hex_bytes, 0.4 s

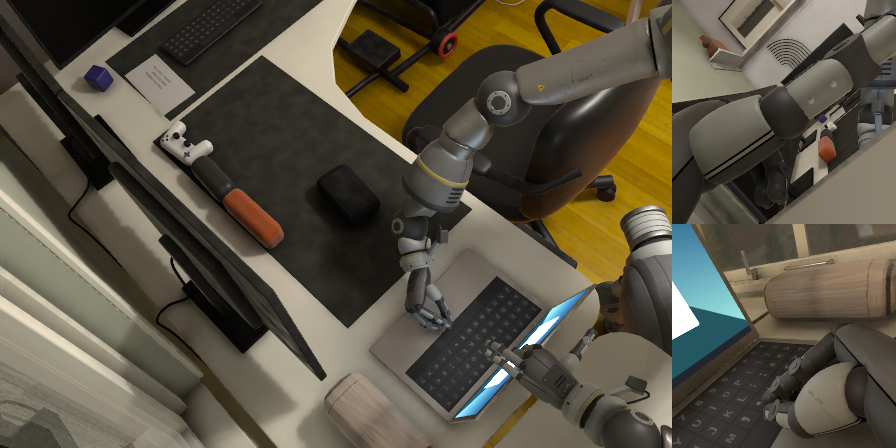R -8 1220 487, 61 55 -57, -61 -13 -78, 0, tips 12 35 104, 18 42 106, 3 41 105, -9 37 98, -16 40 90. L 98 1033 347, -45 77 46, 53 64 -55, 0, tips 104 -16 34, 15 -22 74, 4 -27 76, -11 -93 101, -30 -101 75. Camera 1252, -16 85 51, 98 18 0

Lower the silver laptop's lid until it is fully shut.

800800800800800800FFF8008008008008008008008008008008008008008008008039E986B800800800FFF8008008008117EF819800800800800800800800800800
